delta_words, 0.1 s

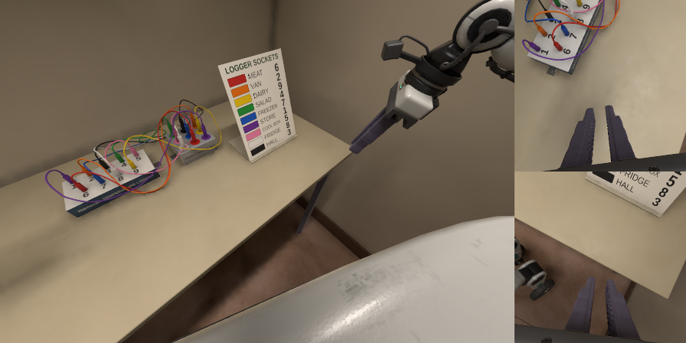R 259 301 347, -22 96 14, 51 0 86, 18. L -465 291 92, 10 96 26, 94 0 -35, 18. Base. Camera 1303, 0 76 65, 100 0 0

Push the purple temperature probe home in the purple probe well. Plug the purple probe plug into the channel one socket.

R right 0 tipaway 0 L left 4 down 10 near 4 tipnear 1 tipleft 1 B500500500
